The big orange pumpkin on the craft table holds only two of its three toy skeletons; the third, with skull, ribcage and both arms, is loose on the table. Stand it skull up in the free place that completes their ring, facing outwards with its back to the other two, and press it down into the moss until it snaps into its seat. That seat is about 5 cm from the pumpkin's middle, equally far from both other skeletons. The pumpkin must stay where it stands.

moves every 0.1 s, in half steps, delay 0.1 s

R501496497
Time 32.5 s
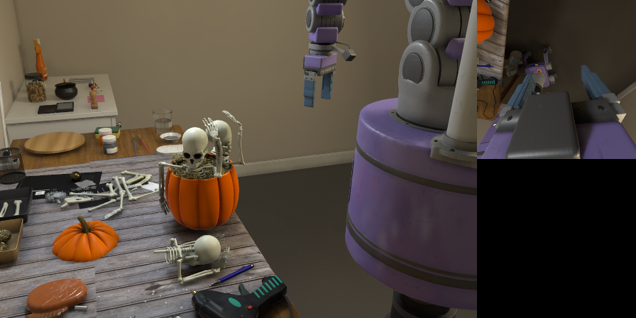C523 R554582556500600500559500581094e559468525

B495500500
B484500500
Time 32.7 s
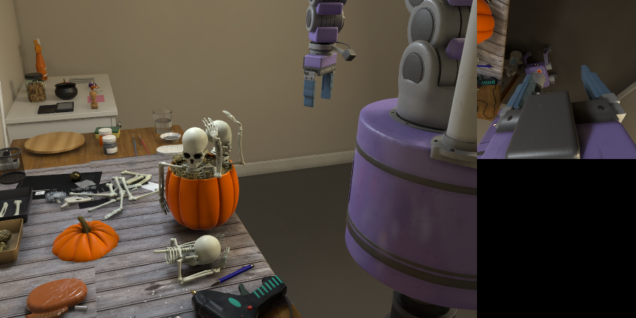C523 R554582556500600500559500581094e559468525

B468500500
B455500500
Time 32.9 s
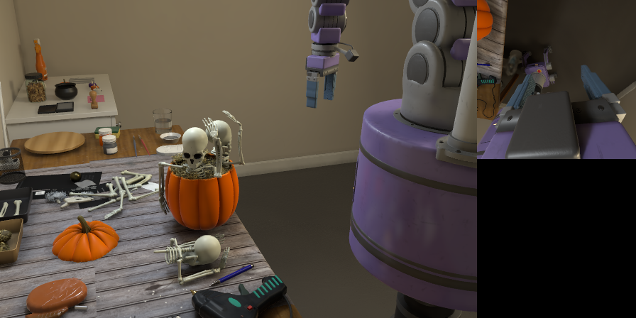C523 R559582552500600500559500581094e564468521

B447500500
B444500500
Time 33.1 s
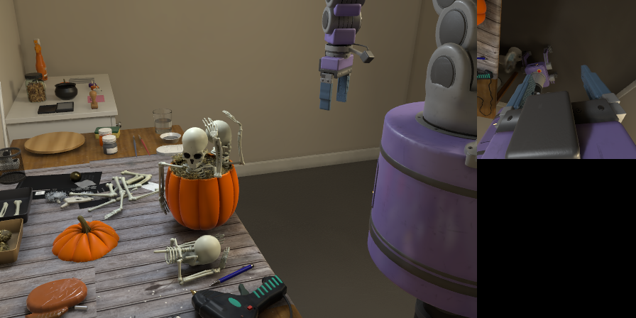C523 R569582545500600500559500581094e574468515

B447500500
B456500500
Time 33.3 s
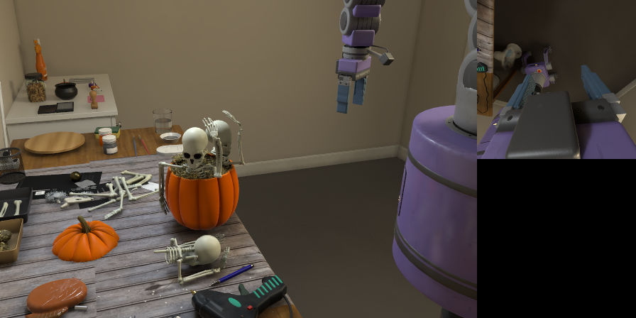C523 R581582537500600500559500581094e583468508

B470500500
B485500500
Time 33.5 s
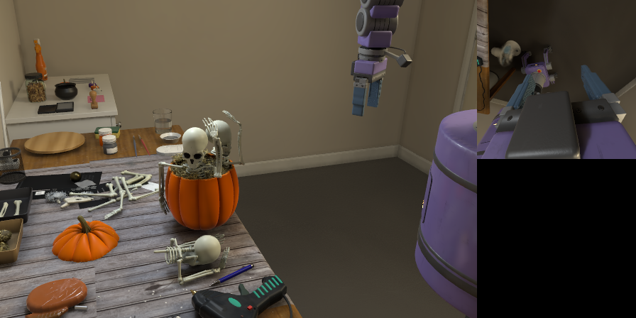C523 R585582534500600500559500581094e589468504

hold
hold
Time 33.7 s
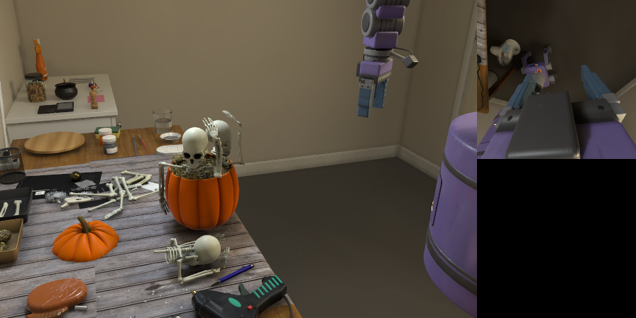C523 R585582534500600500559500581094e589468503

hold
hold
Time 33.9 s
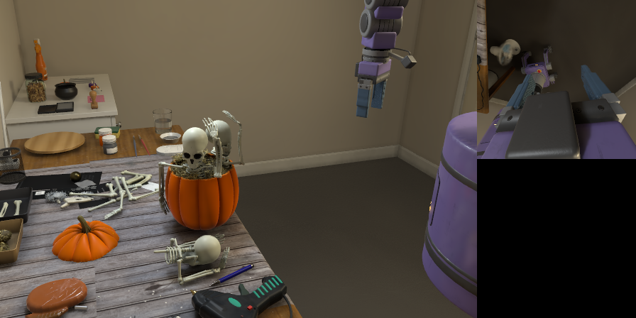C523 R585582534500600500559500581094e589468503

hold
hold
R491504492500508504482
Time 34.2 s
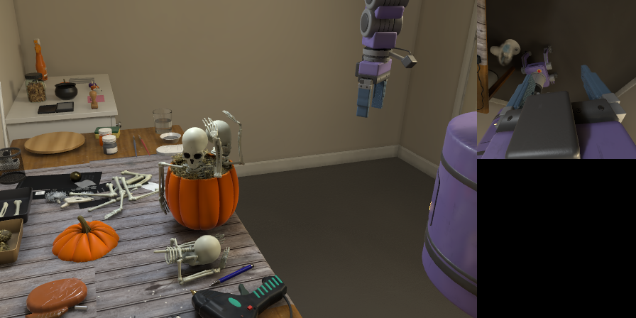C523 R585582534500600500559500581094e589468503

R478510485498518508500
R466516478495526512500
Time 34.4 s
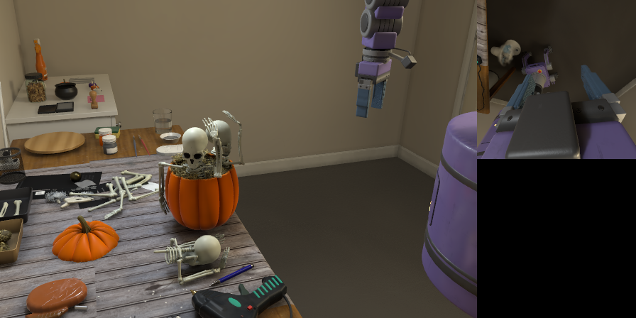C523 R583584532497600499564502577083e590469504

R458518476495530515500
R456520472494534517500
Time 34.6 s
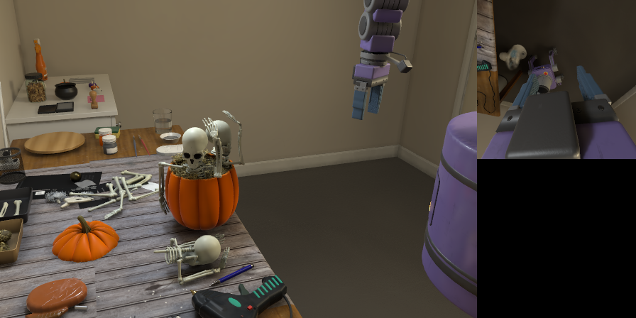C523 R579586531493600498569506572076e590471504

R454518471494534517500
R453518470491532517500
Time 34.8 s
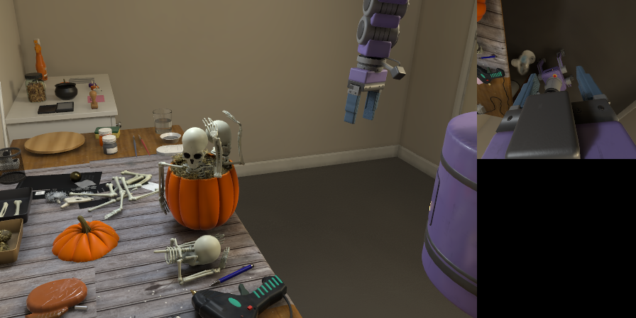C523 R574588528486599497578513562076e591473505

R453518467490532515500
R453518467488532516500
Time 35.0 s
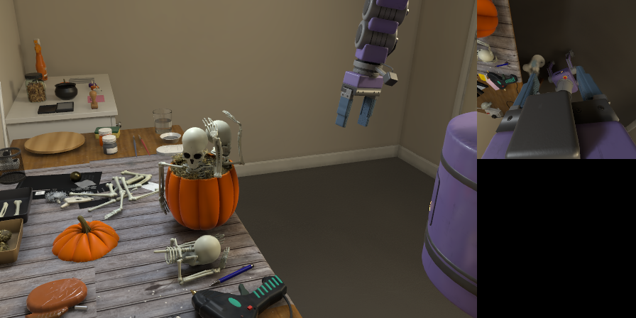C523 R569590525480598495583519552076e591475506

R451516463488532516500
R453516462486532515500
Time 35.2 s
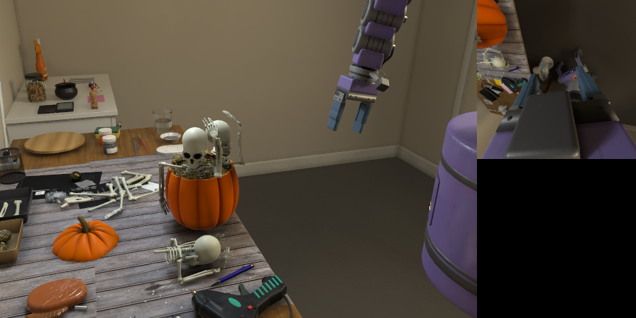C523 R563593521473596494589528537076e592477506

R450516462486532515500
R449516463486532515500
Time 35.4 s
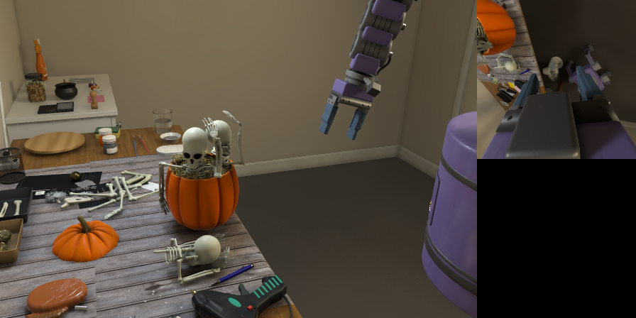C523 R559595518468594492590533528076e593480507

R450516462484530516500
R448516458482528517500
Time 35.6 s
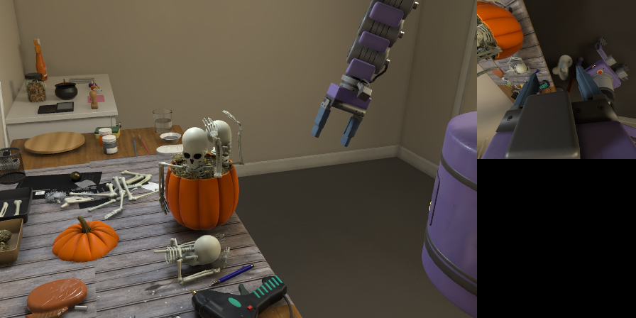C523 R552597513460591491591540512076e595484508

R448514458481528515500
R447514456480530514500
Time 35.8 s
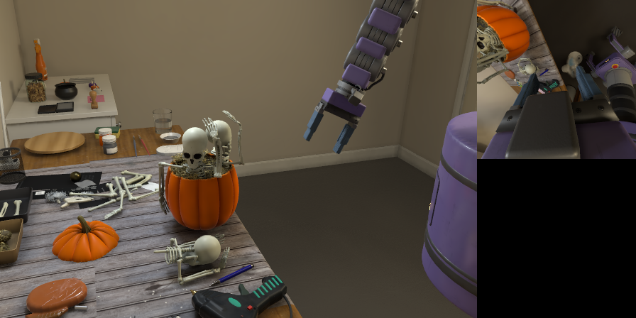C523 R546599509454588488589546499076e596489508

R447514456480530514500
R446514455481528515500
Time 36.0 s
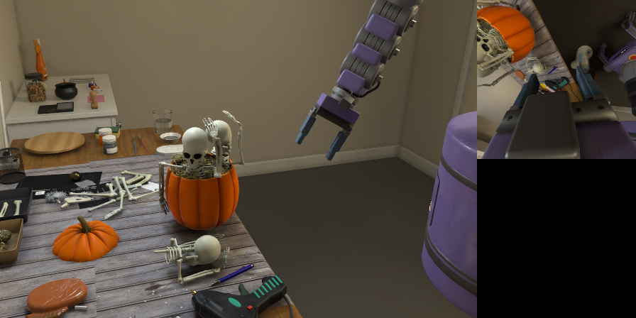C523 R540601505449585487586550486076e597494508

R446514455478526515500
R446516455477526516500
